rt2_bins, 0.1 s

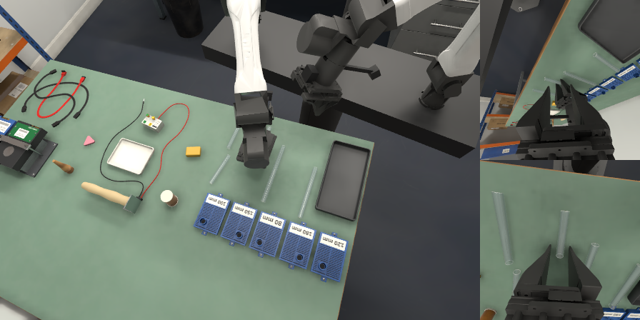R 388 -64 12, -2 0 -100, -18 98 0, 33. L 278 37 131, 38 -25 -89, 67 74 7, 38. Camera 711 137 731, -31 -30 -90, -51 85 -10

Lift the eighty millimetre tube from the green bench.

0 128 128 128 128 128 128 217 128 128 128 128 128 128 124
